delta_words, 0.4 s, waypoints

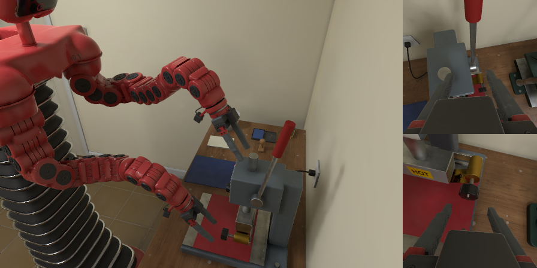R 34 848 637, 62 77 -12, -16 -3 -99, 65. L 126 535 687, 51 82 -27, -40 -6 -92, 60. Camera 1008, 0 57 82, 100 0 0

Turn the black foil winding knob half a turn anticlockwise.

R right 3 down 4 away 9 tipnear 20 ccw 1 tipright 6 L right 25 up 40 near 17 tipnear 3 cw 1 tipright 8
